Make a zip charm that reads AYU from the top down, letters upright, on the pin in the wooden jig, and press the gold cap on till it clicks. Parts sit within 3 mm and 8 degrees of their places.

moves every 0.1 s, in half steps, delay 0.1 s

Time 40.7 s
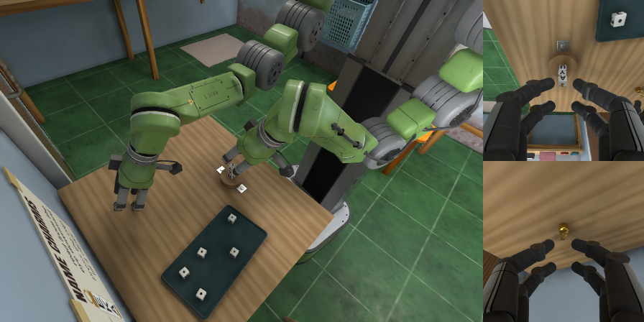C550 R445627325460591488528500404022t518481647i518519647m482519647r482481647e519574392 L512611344470590530428500430024t518520646i518480647m482481646r482520647e592595351

R502514504 L562498439
L547498456
L530500470
L515500487500500497500
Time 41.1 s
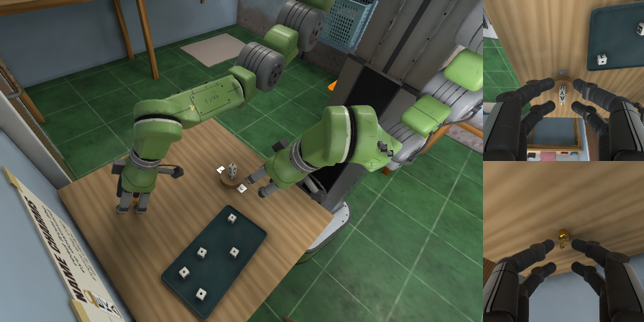C550 R445630325459591488528500404022t518481647i518519647m482519647r482481647e520575392 L525611331470590531428500430024t518520646i518480647m482481646r482520647e599592350

Re498500499 Le508476503
hold
hold
hold
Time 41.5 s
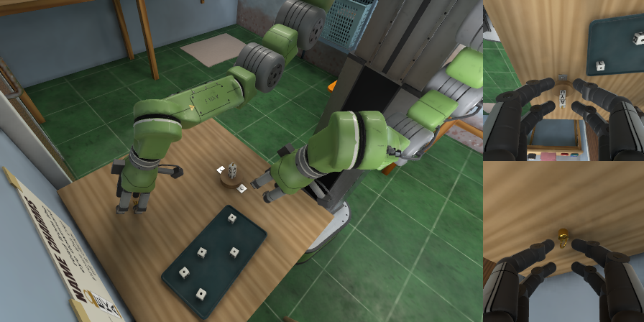C550 R445630325459591488528500404022t518481647i518519647m482519647r482481647e520576392 L526611329471591531428501430024t518520646i518480647m482481646r482520647e601588350

Rt500505500i500496500m500496500r500505500
Rt500506500i500495500m500495500
Rt500506500i500495500m500495500r500505500
R502498501t500506500i500495500m500495500r500505500
